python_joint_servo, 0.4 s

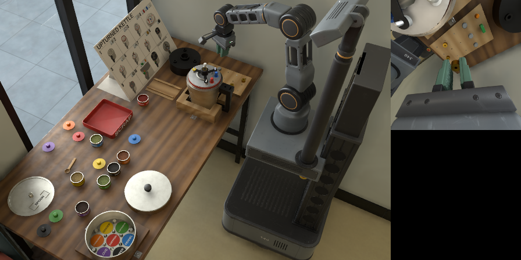R joints 18 6 113 0 61 -78, 423 -115 208, 1 0 -100, 87 -49 1, 17. Torso joints 432. Base. Camera -59 1211 1420, 26 -57 -78, -91 -42 0
arm.servo_j([0.308, 0.096, 1.969, 0.000, 1.070, -1.367])
arm.gripper.move(0.017)
torso.move(0.432)
base.move(0.000, 0.000, 0.000)

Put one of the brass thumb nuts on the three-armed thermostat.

arm.servo_j([0.130, 0.116, 1.802, 0.001, 1.225, -1.777])
arm.gripper.move(0.000)
